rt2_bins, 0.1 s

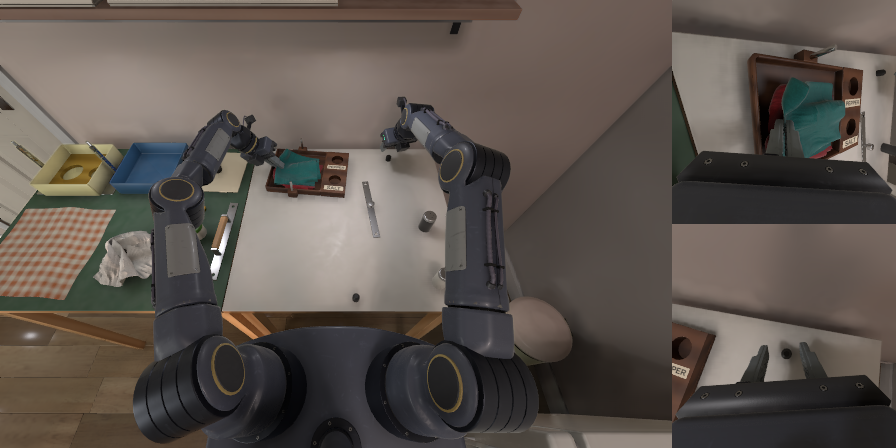R 788 -191 64, 48 13 -87, 26 -96 0, 44. L 724 193 38, 16 -53 -83, -21 -84 50, 3. Base. Head 0 57. Camera 45 0 717, 54 0 -84, 0 -100 0

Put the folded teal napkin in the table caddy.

0 128 128 128 128 128 128 153 128 128 130 128 128 128 218 128 128 128 128 128
